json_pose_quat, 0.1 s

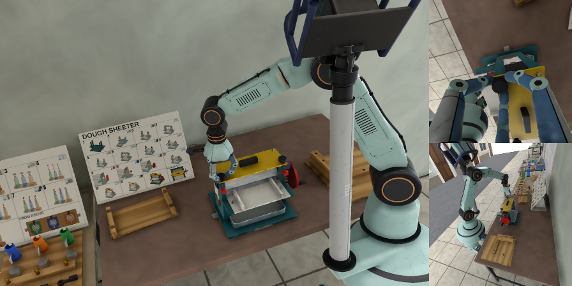R 269 424 224, 1 1 -100, 72 -69 0, 29, tips 0 -23 146, 22 5 146, -15 17 146. Base. Camera -597 655 978, 80 -21 -57, -31 -95 -10
{"arm": {"position": [0.269, 0.424, 0.224], "rotation": [0.002, -0.920, -0.391, -0.006], "gripper": 0.029, "thumb": [0.000, -0.023, 0.146], "index": [0.022, 0.005, 0.146], "middle": [-0.015, 0.017, 0.146]}, "base": [0.000, 0.000, 0.000]}

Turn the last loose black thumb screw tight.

{"arm": {"position": [0.269, 0.424, 0.223], "rotation": [0.001, -0.920, -0.391, -0.006], "gripper": 0.041, "thumb": [0.000, -0.030, 0.147], "index": [0.025, 0.013, 0.147], "middle": [-0.024, 0.016, 0.147]}}
